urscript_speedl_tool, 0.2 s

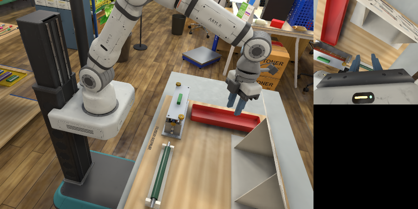R 300 450 561, 2 100 0, 32 -1 -95, 33. Base. Camera 733, 5 63 78, 100 -7 0

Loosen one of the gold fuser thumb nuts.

speedl(in_tool([-0.119, -0.173, 0.090, -0.03, -0.02, -0.60]), a=5)
rq_move(178)
set_base([0.000, 0.000, 0.00])
